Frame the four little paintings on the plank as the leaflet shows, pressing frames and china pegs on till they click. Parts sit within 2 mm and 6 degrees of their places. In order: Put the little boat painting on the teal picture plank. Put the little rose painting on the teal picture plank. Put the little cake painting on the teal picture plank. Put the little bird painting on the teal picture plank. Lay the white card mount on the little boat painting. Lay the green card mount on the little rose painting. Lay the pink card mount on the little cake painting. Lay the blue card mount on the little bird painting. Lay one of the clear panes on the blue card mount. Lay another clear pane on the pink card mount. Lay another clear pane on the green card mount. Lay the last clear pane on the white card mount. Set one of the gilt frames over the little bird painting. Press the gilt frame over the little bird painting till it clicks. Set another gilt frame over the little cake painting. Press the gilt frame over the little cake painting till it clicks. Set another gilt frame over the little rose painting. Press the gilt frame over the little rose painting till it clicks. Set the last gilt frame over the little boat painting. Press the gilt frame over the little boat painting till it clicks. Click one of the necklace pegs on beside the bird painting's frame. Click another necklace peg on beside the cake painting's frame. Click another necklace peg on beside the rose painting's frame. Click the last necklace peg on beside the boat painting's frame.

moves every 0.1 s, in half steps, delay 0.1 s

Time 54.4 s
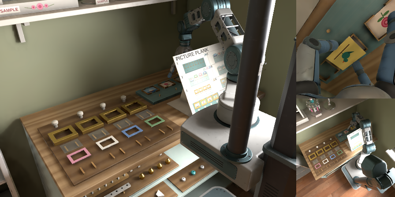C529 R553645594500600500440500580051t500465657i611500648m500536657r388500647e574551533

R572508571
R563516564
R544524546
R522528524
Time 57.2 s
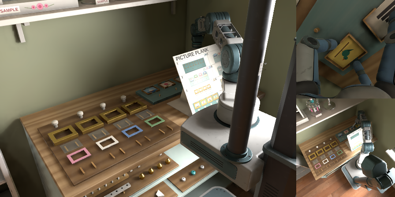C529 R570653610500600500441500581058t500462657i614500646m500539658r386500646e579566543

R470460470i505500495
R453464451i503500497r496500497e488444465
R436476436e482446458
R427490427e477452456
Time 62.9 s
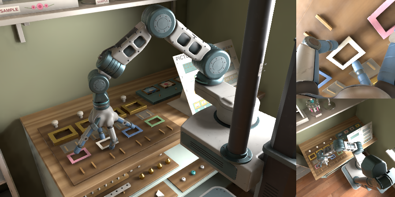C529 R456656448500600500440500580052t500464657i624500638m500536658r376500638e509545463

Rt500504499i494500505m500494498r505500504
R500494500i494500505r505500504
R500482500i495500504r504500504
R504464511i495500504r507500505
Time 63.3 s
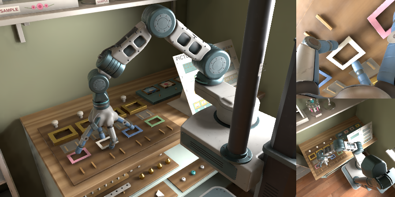C529 R456656448500600500440500580051t500465657i618500643m500535657r381500643e509545463

R511448528i495500504
R523450553t500503499r503500502
R532466580r502500502
R538484596
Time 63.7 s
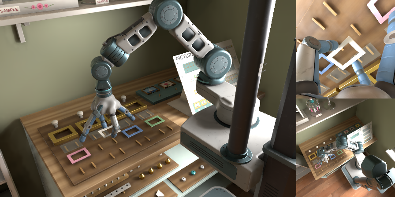C529 R459646456500600500440500580051t500465657i613500647m500535657r387500647e515540467

R540494601
R540498601r497500498
R540500601i499500500r495500496
R540500601
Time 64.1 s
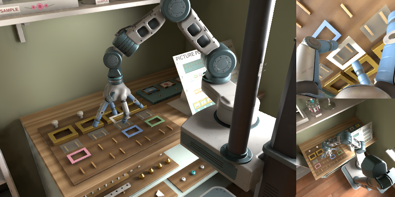C529 R467645477500600500440500580051t500465657i612500648m500535657r386500647e524536478

R542500602
R542500602
R540500601e534506545
R540500601
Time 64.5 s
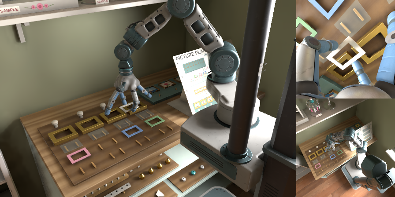C529 R476645499500600500440500580051t500465657i611500648m500535657r383500644e531535488

R542500602
R540500601
R538500601
R541500600
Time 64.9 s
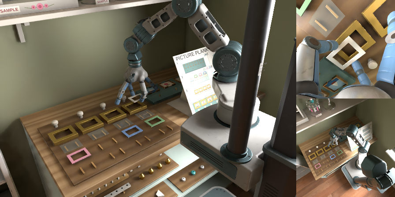C529 R485645521500600500440500580051t500465657i611500648m500535657r383500644e537536497

R540500601
R540500601
R540502601502502501500
R539508594
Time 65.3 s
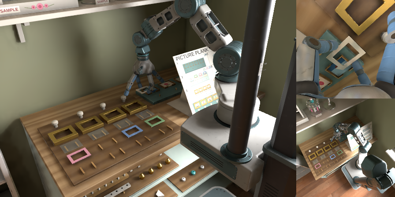C529 R493645543500600500440500580051t500465657i611500648m500535657r383500644e541539507

R533516583
R524522561
R512526530
R504522511
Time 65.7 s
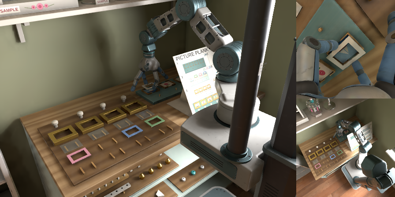C529 R500648558500600500441500580051t500465657i611500648m500535657r383500644e543544516

hold
R500502500
hold
hold
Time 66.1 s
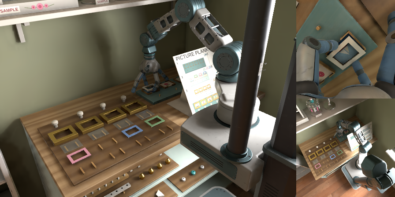C529 R500651559500600500441499580051t500465657i611500648m500535657r383500644e543545517

R501508498
R501514498
R501514498e501512503
R500510500
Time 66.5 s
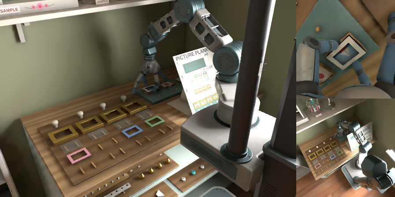C529 R500653559500600500441500580051t500465657i611500648m500535657r383500644e543546517

R500504500
R500504500498500499500
hold
R500500500500500500500
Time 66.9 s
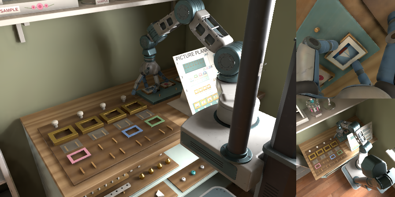C529 R500654559500600500441500580051t500465657i611500648m500535657r383500644e543547518

hold
hold
Rm500496499
Rt500501500m500499500
Rt500499500m500501500
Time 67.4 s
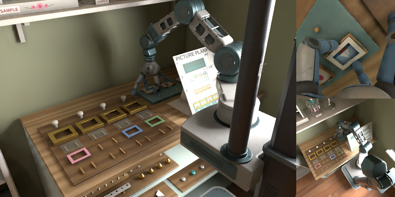C529 R500654559500600500441500580051t500465657i611500648m500535657r383500644e543547518

Rt500497500m500503500
hold
hold
Rt500499500i506500496r497500497
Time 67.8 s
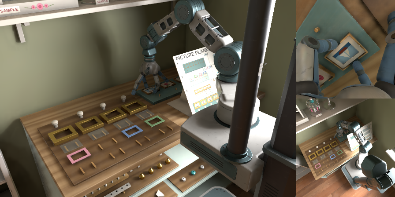C529 R500654559500600500441500580057t500462657i611500648m500538657r383500644e543547518

R500488500i508500494r495500496
R500476496i508500494r495500495
R493464477i507500495r496500496
R487460454
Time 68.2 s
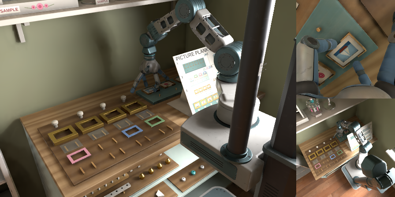C529 R500650558500600500441500581058t500462657i619500642m500538657r378500640e543546517

R479468428i504500497
R475482410r499500499
R471492399
R472498397i501500499
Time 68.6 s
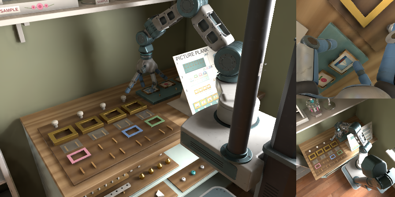C529 R495645542500600500441499581058t500461657i623500639m500539657r377500639e544539509

R474500398
R475500399
R483500398
R494500397498498499500
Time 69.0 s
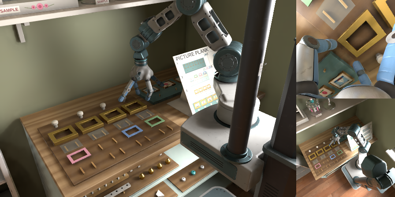C529 R490645520500600500441500581058t500461657i624500638m500539657r376500639e541535498

R512500397e514486458
R527500402
R546500409
R554504415
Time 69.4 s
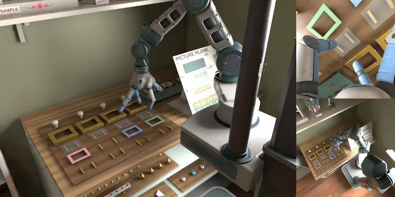C529 R493645498500600500440500580058t500461657i624500638m500539657r376500639e544531489

R553514428
R545524444
R526530468
R508528488
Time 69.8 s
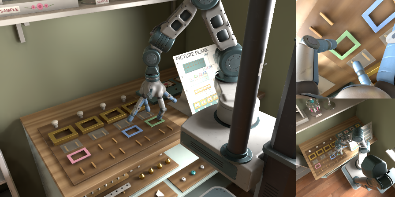C529 R504649484500600500440500580058t500461657i624500638m500539657r376500638e549528482

R501516498
hold
hold
R499508502500502500500
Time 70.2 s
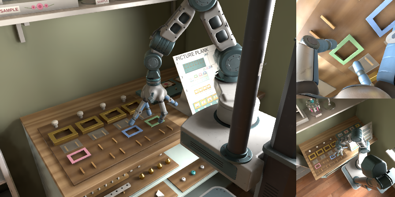C529 R504651483500600500440500580058t500461657i624500638m500538657r376500638e547529482

R496518503
R497520501500502500500
R500518500
R502514501
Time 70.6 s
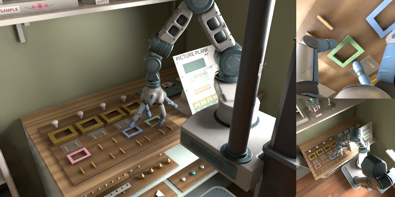C529 R504655484500600500441500581058t500461657i624500638m500539657r376500638e544530482

R502510501
R500506500
hold
hold
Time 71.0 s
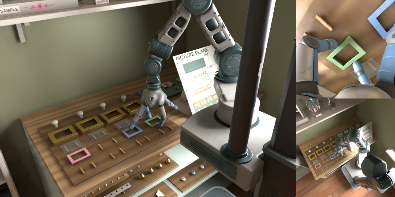C529 R504657484500600500441500581058t500461657i624500638m500538657r376500638e543531483

Rt500505500m500495500
hold
Rt500504500
Rt500502499i499500501m500496499r501500501
Ri497500503r503500503
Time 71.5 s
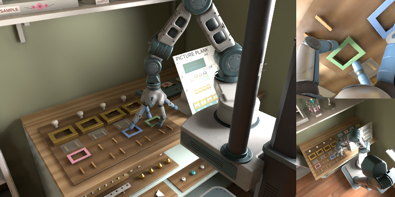C529 R504657484500600500441500581052t500465658i624500638m500536658r376500639e543531483

R500500500500500500500t500503499i495500504m500494498r504500504
R500498500i495500504r504500504
R500488500i496500503r503500503
R498474504i494500505
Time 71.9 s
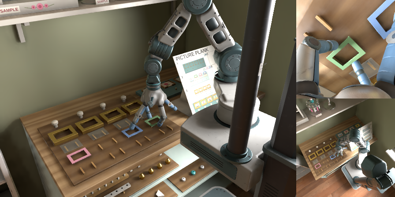C529 R504656484500600500441500581051t500465657i619500643m500536657r381500642e543531482

R490456515i494500505r502500501
R475446533
R458456555i499500500r502500501
R444474575i503500498r506500504
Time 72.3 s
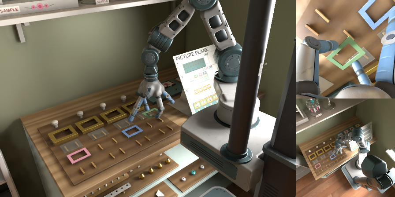C529 R500647489500600500441500581051t500465657i613500648m500535657r383500644e548528484

R442490588i501500499r505500504
R452498595i499500501e469528541
R474500601i499500500
R498500606
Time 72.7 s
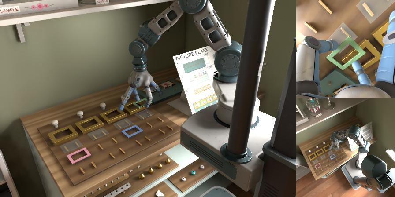C529 R489645508500600499441501581051t500465657i614500647m500535657r388500648e542532491

R522500602
R542502598i498500501
R552500594
R555500593
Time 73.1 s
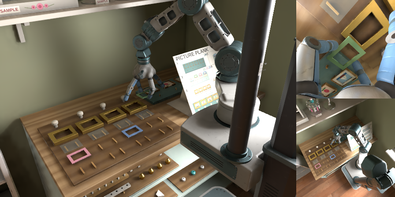C529 R495645529500600499441501581051t500465657i613500647m500535657r388500648e543535501

R556500591
R556500591
R556500591
R556500591
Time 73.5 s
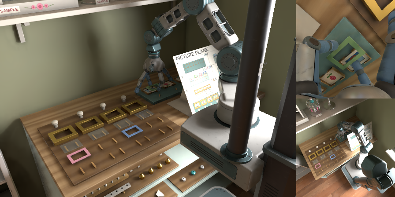C529 R507645549500600500441500581051t500465657i612500647m500535657r388500648e550537509

R558502592e530526543
R556504591
R549512582
R539520566
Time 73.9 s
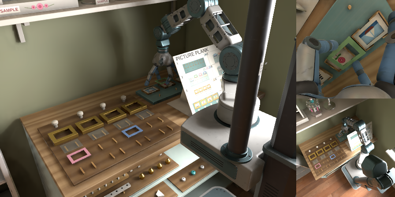C529 R519645569500600500441500581051t500465657i612500647m500535657r388500648e556542519

R523524540
R510524516502498501500
R501516503
hold
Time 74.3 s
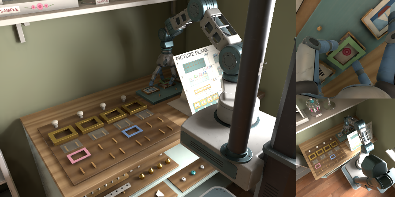C529 R523651576500600500440500580051t500465657i612500647m500535657r388500648e557547525

hold
hold
R498508499
R500516500
R500514500
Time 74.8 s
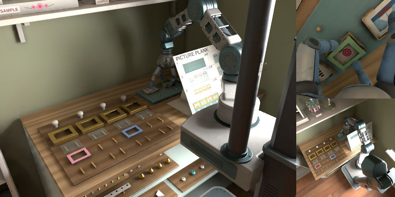C529 R523651576500600500440500580051t500465657i612500647m500535657r388500648e557547525

R500508500500502500500
R500506500
hold
hold
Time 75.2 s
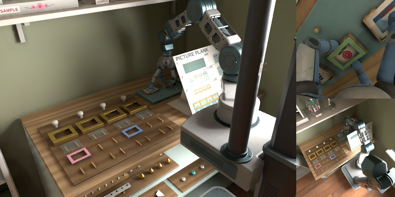C529 R523654576500600500441500581051t500465657i612500647m500535657r388500648e556548526

hold
Rt500502500m500497500
Rt500501500m500501500
Rt500498500m500502500
Rt500497500m500502500
hold
Ri503500498r497500498
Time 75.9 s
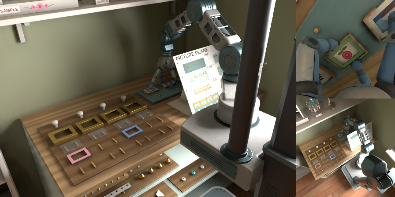C529 R523654576500600500441500581056t500463658i612500647m500538658r388500648e556548526

R500492500t500499500i508500495m500501500r492500494
R498480499i508500494r491500493
R490468484i508500494r492500493
R476460462i505500495r495500495
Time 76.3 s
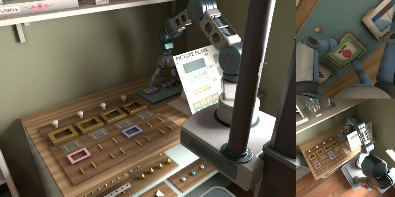C529 R523651575500600500441500581058t500461658i619500642m500538658r381500642e557547525

R462464437r497500497
R449478417i502500498r498500498
R442490408
R441496407i501500499
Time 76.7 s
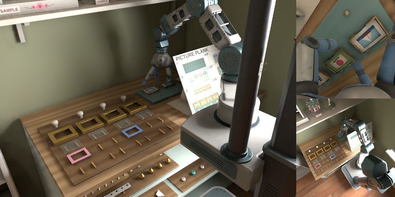C529 R512645559500600501441499581058t500461658i623500639m500539658r377500639e553539515

R442500405e474488458
R442500405498498499500e474490458
R442500405e473494460
R441500407e470492461
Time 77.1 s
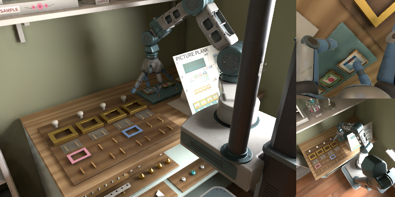C529 R502645541500600500441500581058t500461658i624500638m500539658r377500638e549537508

R442500405
R442500405
R440500404
R441500407
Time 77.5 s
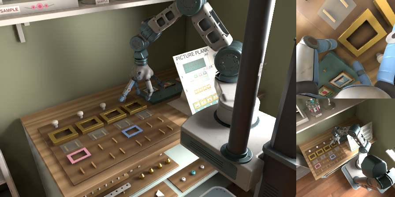C529 R487645518500600500441500580058t500461658i624500638m500539658r377500638e539535497

R441500407
R442500405
R442500405
R442500405
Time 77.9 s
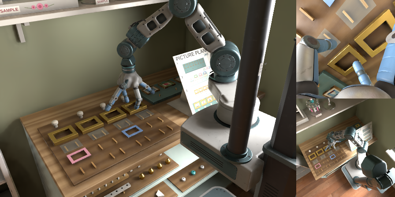C529 R475645498500600500441500580058t500461658i624500638m500539658r377500638e530535488

R441500407
R442500405e458514458
R442500405500498500500e459516456
R443500406e456516454
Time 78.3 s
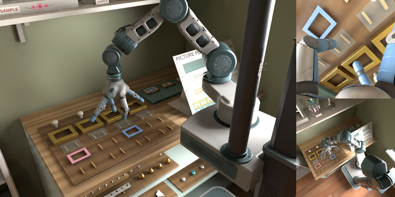C529 R463645480501600500441500580058t500461658i624500638m500539658r377500638e523537481

R441500407e454516453
R441500407e452520452
R441500407
R442500405
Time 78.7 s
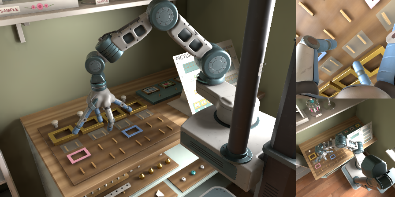C529 R451645460501600500440501580058t500461658i624500638m500539658r377500638e512541471

R442500405
R442502405
R445508411
R452518421
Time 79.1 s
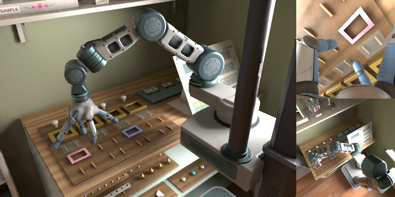C529 R438645440501600500440501580058t500461658i624500638m500539658r377500638e501547459

R463526442
R481530471
R495524493
hold
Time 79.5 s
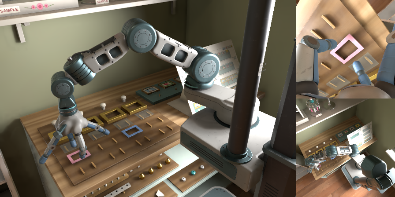C529 R432651429501600500440501580058t500461658i624500638m500539658r377500638e492554450

hold
R500500500
hold
R499504502
R498512504
